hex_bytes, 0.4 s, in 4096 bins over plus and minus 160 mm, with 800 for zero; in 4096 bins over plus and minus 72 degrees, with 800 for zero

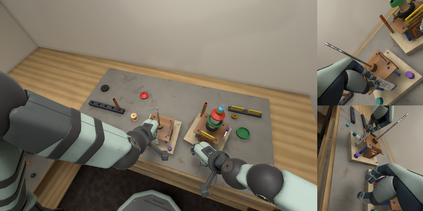R 110 582 143, 0 100 0, -44 0 90, 32, tips 13 17 105, 20 62 105, 5 62 105, -8 34 55. L -54 546 223, 2 100 2, -25 3 -97, 0, tips 13 -31 105, 14 -43 105, 5 -38 54, -8 -36 48. Base. Camera 675, -6 83 55, 100 7 0

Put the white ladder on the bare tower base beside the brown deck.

8008008008008008009A380080080080080080080080080080080080080D80980F800800800FF5800800800800800800800800800800800800800800800
